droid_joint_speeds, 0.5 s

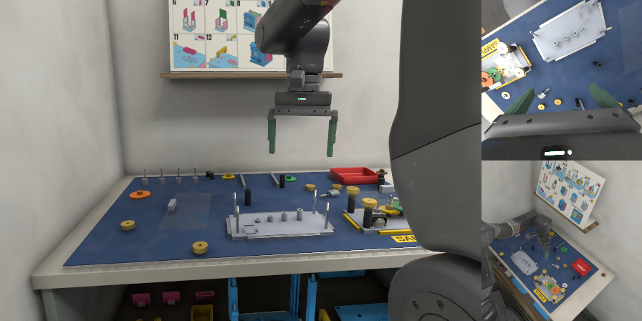R joints -32 22 85 0 73 31, 471 180 938, 0 0 -100, -1 100 0, 110. Torso joints 319. Base. Camera -165 143 1074, 94 25 -25, 26 -97 0

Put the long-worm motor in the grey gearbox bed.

[0.16, 0.08, -0.04, 0.02, -0.04, -1.18, 0.36, 0.000, 0.000, 0.000, 0.000]
